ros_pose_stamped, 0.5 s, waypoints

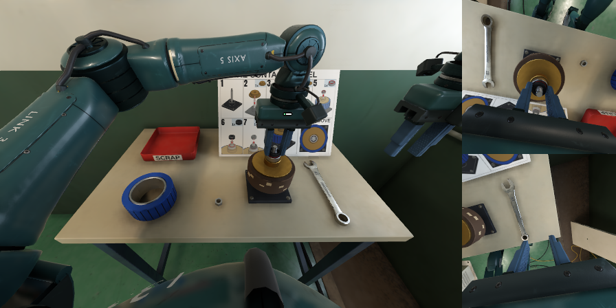R 408 -304 189, 0 0 -100, 14 -99 0, 40. L 427 -53 144, -1 0 -100, -14 99 1, 27. Base. Head 8 40. Camera 113 12 383, 76 11 -64, 14 -99 0
right_pose: {position: {x: 0.4077, y: -0.3045, z: 0.1887}, orientation: {x: 0.998, y: 0.070, z: 0.001, w: 0.002}}
right_gripper: {position: 0.0401}
left_pose: {position: {x: 0.4267, y: -0.0534, z: 0.1441}, orientation: {x: 0.069, y: -0.998, z: -0.002, w: 0.004}}
left_gripper: {position: 0.0270}
base: {forward: 0.0000, left: 0.0000, turn_left: 0.000}
head: {pan: 0.142, tilt: 0.698}

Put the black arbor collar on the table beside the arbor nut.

right_pose: {position: {x: 0.4074, y: -0.3046, z: 0.1886}, orientation: {x: 0.998, y: 0.070, z: 0.001, w: 0.002}}
left_pose: {position: {x: 0.4243, y: -0.0339, z: 0.1835}, orientation: {x: 0.069, y: -0.998, z: -0.002, w: 0.004}}
left_gripper: {position: 0.0192}
